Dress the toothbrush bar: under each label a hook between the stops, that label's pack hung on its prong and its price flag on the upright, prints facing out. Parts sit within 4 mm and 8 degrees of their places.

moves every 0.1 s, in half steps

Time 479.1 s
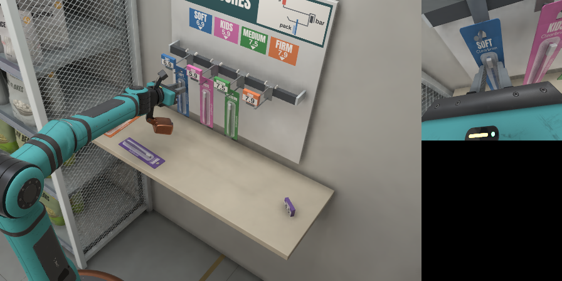C541 R483717575556527578581500441025

hold
R499498497500498500500
hold
hold
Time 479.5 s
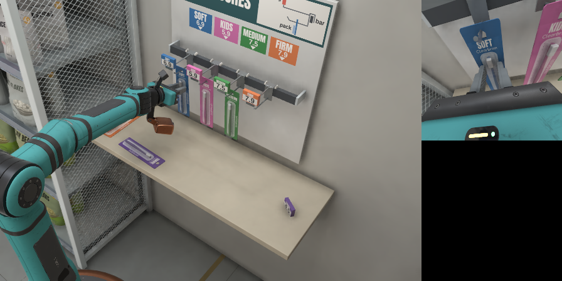C541 R483717575556527578581500442025

hold
R499498497500500500517
hold
hold
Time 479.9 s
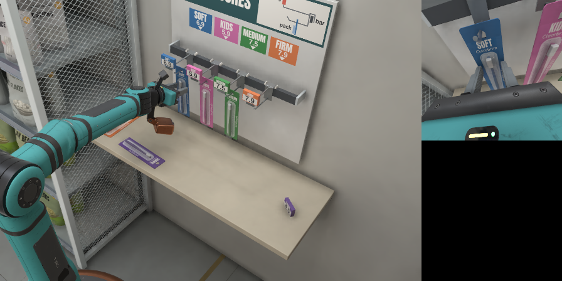C541 R483717575556527578582499442042

hold
R498496499
R502496501
R502496504
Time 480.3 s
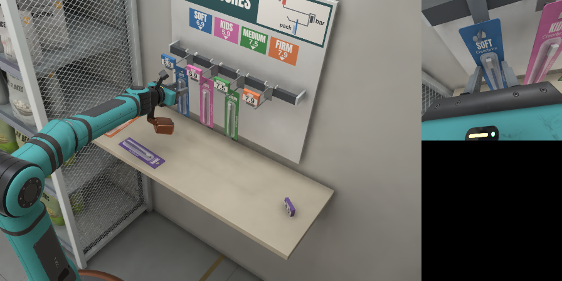C541 R483717575556527578582499442042

hold
hold
hold
R499496497
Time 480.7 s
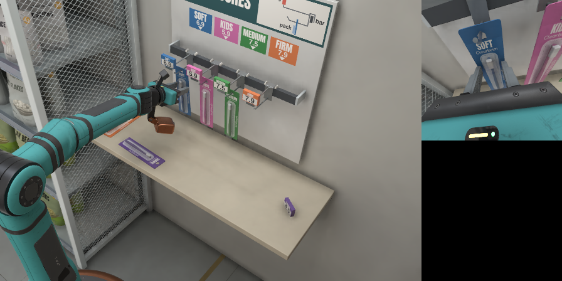C541 R483717576556527578582499442042

hold
hold
hold
R490498486
R480498472
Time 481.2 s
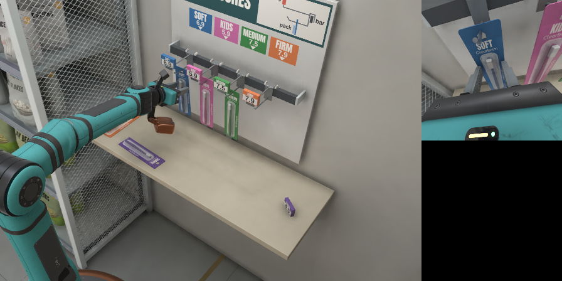C541 R483717576556527578582499442042

R466498453
R453500440
R434514440498502503500
R417534447493504507500
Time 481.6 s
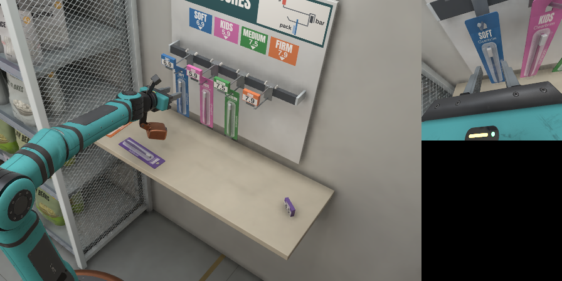C541 R476718567556528578581500442042

R400558477485504512500
R387576507479502517500
R384584538471502522500
R383588557466502526500
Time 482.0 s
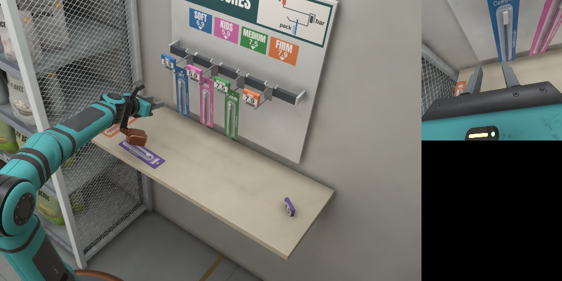C541 R460729568555540573580500440042

R385586572463500526500
R386586581461498529500
R389582587461498529500
R392582589460496531500
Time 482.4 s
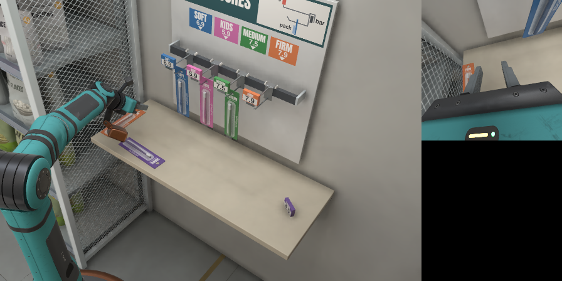C541 R443742580548562563580499440042

R394582591460496531500
R400584589460496531500
R410580584463496531500
R425576577465494527500
